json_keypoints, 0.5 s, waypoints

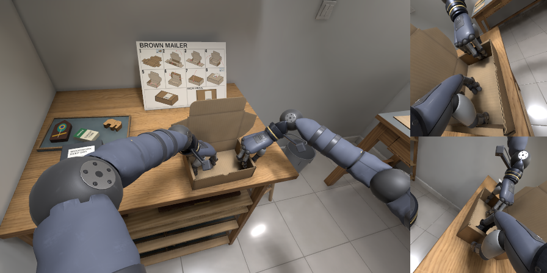R 614 -127 862, 0 10 -99, 0 99 10, 11, tips 16 29 124, 23 54 125, 6 54 125, -10 43 55, -22 42 50. L 630 37 855, -2 2 -100, -40 92 3, 52, tips 15 -14 124, 24 -81 126, 7 -80 125, -9 -40 66, -22 -39 60. Base. Camera 236 213 1437, 66 -28 -70, -28 -95 11
{"right": {"points": [613.9, -139.5, 981.7, 614.1, -142.2, 860.8, 613.9, -111.7, 864.0], "thumb": [15.5, 28.6, 124.0], "index": [23.4, 54.1, 125.3], "middle": [6.1, 54.4, 125.1], "ring": [-10.4, 43.3, 55.4], "little": [-22.1, 41.6, 50.5]}, "left": {"points": [632.1, 33.9, 975.3, 616.0, 69.7, 856.3, 644.5, 3.7, 854.3], "thumb": [15.0, -13.5, 124.2], "index": [24.0, -80.9, 125.6], "middle": [6.6, -80.1, 125.3], "ring": [-9.5, -39.9, 66.4], "little": [-21.5, -39.5, 59.5]}, "base": [0.0, 0.0, 0.000]}

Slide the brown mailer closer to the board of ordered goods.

{"right": {"points": [614.3, -139.8, 980.9, 614.2, -157.9, 858.3, 614.0, -96.4, 864.8], "thumb": [15.5, 18.8, 124.1], "index": [23.5, 74.5, 125.3], "middle": [6.1, 74.8, 125.2], "ring": [-10.2, 39.7, 68.8], "little": [-20.9, 39.3, 59.1]}, "left": {"points": [632.4, 33.9, 974.9, 616.1, 70.0, 855.9, 644.8, 3.5, 853.9], "thumb": [14.5, -12.9, 124.2], "index": [24.0, -80.7, 125.6], "middle": [6.6, -80.2, 125.2], "ring": [-9.5, -40.2, 65.9], "little": [-21.4, -39.5, 59.0]}}
